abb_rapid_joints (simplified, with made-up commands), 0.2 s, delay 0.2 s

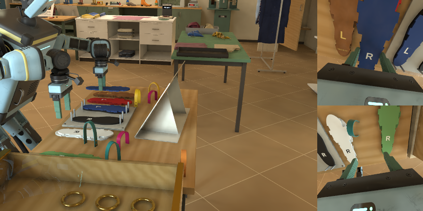R joints 131 75 -100 125 -85 91 -130, 398 -346 164, 1 1 -100, 0 -100 -1, 76. L joints 93 54 -72 130 79 -98 76, 386 219 89, 0 -1 -100, 5 -100 1, 58. Torso joints 407. Base. Camera 902 -1458 636, -11 93 -35, 99 12 2
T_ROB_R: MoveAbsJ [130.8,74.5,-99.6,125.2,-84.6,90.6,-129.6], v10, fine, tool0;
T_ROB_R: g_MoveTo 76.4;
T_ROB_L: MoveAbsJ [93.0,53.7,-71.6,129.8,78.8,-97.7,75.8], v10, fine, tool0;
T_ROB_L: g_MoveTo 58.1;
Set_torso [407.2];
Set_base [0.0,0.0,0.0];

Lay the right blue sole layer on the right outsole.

T_ROB_R: MoveAbsJ [130.8,74.6,-99.6,125.2,-84.6,90.6,-129.7], v10, fine, tool0;
T_ROB_L: MoveAbsJ [97.0,32.2,-77.0,123.8,77.5,-100.1,90.0], v500, fine, tool0;
T_ROB_L: g_MoveTo 45.3;
Set_base [0.1,0.0,0.0];
